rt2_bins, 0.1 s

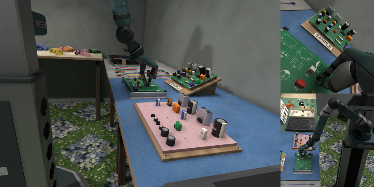R 52 -534 848, 0 -2 -100, -4 -100 2, 0, tips 15 35 125, 16 53 126, 6 45 65. Base. Camera -650 -322 1044, 92 -23 -33, -22 -97 8

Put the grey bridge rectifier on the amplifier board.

0 128 128 128 128 128 128 254 128 125 129 127 129 129 128 128 128 128 128 128
